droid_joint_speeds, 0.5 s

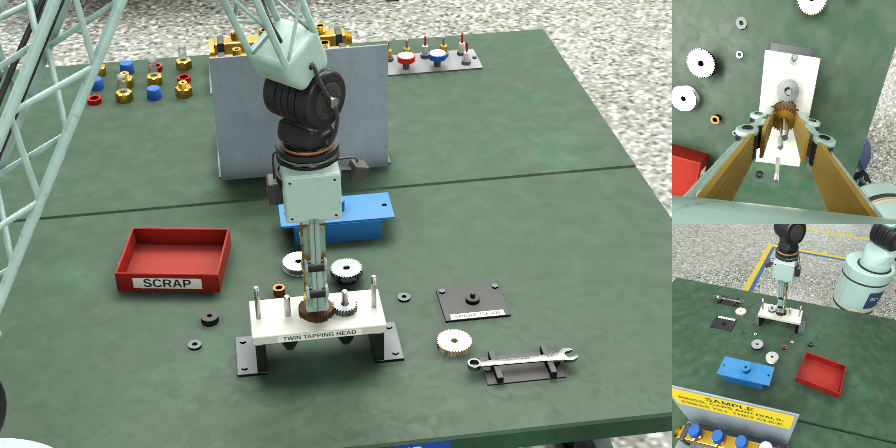R joints 84 34 122 0 23 44, 98 -627 126, 0 0 -100, -80 60 0, 34. Torso joints 156. Base. Camera -879 233 1137, 60 -56 -57, -69 -72 -3

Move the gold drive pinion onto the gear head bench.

[-0.01, -0.22, -0.11, 0.00, 0.33, 0.01, 1.00, 0.000, 0.000, 0.000, 0.000]
